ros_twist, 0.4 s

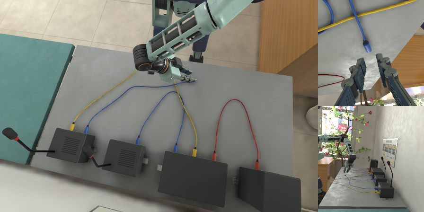R 397 88 67, -26 58 -77, -91 -41 0, 25. Base. Camera 750 66 761, -26 -11 -96, -21 98 -6

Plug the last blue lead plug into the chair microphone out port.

twist: {linear: {x: 0.002, y: 0.014, z: -0.072}, angular: {x: 0.00, y: 0.00, z: 0.02}}
gripper: {position: 0.025}
cmd_vel: {linear: {x: 0.000, y: 0.000}, angular: {z: 0.000}}
